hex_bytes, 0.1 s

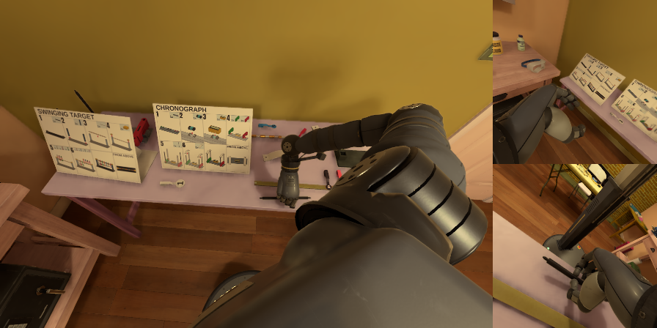R 163 695 329, 0 100 0, -5 0 -100, 0, tips 18 35 106, 19 55 107, 7 44 69, -10 40 61, -21 40 56. L -497 433 3, 48 58 66, 82 -1 -58, 38, tips 15 -20 124, 24 -73 126, 6 -73 125, -10 -40 66, -21 -39 59. Base. Head -40 54. Camera 710, 0 81 58, 100 0 0

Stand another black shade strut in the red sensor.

7FF8007F5800800800FE88008008007FA7F47F98008007F38008008007FB8027EF8008008008008008009AF800800800800800800800800800800800800800800800800800800800800
